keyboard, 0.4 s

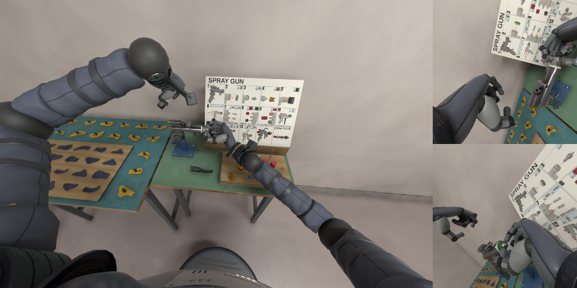R -51 377 419, -99 -8 11, 13 -24 96, 7, tips 17 30 106, 18 60 107, 7 44 73, -9 40 65, -21 40 59. L -164 272 443, -47 85 23, -44 0 -90, 18, tips 17 -24 106, 17 -70 107, 6 -43 75, -10 -40 66, -22 -39 60. Base. Camera 1395, 0 74 67, 100 0 0

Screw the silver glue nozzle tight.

R> a1 f2 s2 k47 q3 j5 x7 thumb 0 4 -1 index 0 -4 -1 middle 0 0 -3 ring 0 0 -3 little 1 0 -2 L> x1
